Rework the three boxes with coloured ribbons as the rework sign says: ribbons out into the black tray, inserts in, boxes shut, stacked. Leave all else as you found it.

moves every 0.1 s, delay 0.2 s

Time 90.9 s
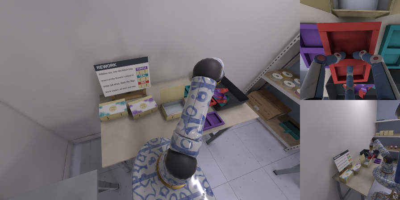C552 R603673384500600500520500598028t500479645i517507644m478513647e554567335

R498453498t500503499i495500498m510494496
R493446493t500502499i497502499m509494496e486476482
R479455479499500501500t500501500m508495497e478469475
R465469465499501502500i498503500
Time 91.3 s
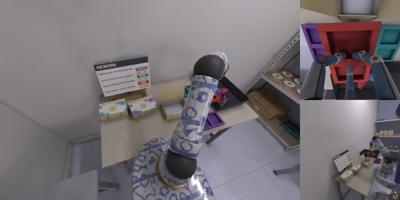C552 R602657384500600500520500598026t500480645i516506644m478512647e552561331

R458479457499501502500m507495497
R455484455498501502500
R455485455498501502500t500501499
R455485455498501502500i498502500m506496497
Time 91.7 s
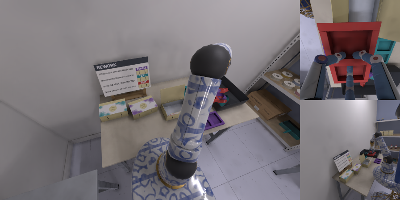C552 R588645369498600500521500598027t500479645i517507644m478512647e542547317

R456485455498501502500m506496498
R459486458497501502500m507495497
R467489467t500502499i496501499m509494496
R477493477498500502500t500503499
